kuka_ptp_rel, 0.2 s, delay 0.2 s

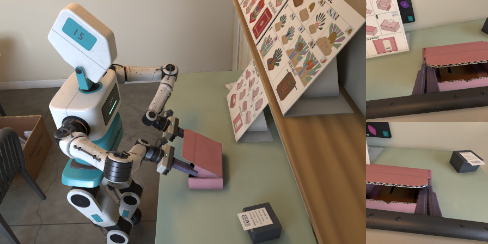R joints 102 35 -128 131 -165 77 120, 520 -137 96, 85 5 -53, 4 -100 -4, 2. L joints 83 23 -107 124 -161 97 111, 509 69 96, 84 5 -53, 8 -100 2, 2. Torso joints 371. Base. Camera 671 -1124 1171, -15 77 -62, 99 14 -6

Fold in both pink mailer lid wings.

R: PTP_REL {A1 8.71, A2 1.94, A3 1.48, A4 -2.23, A5 15.36, A6 -12.99, A7 -10.16}
R: GRIP(0.0)
L: PTP_REL {A1 4.55, A2 2.58, A3 6.16, A4 -1.54, A5 14.48, A6 -5.39, A7 -7.15}
L: GRIP(0.0)
SET_torso({t1 -0.8})
